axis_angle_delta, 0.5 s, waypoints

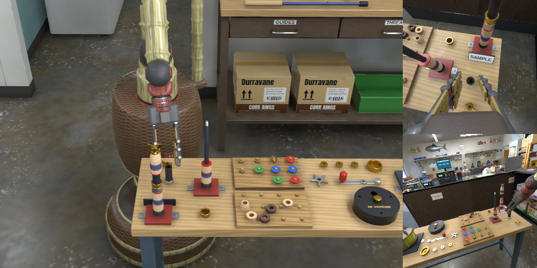R 530 -107 92, 44 -6 -90, -13 -99 0, 43. Base. Camera 1798 -462 1153, -76 28 -59, 34 94 0

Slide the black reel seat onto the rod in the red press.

position: 0.0 0.0 -1.6; rotation: -0.10 -0.16 0.98 0.9
base: 0.0 0.0 0.0
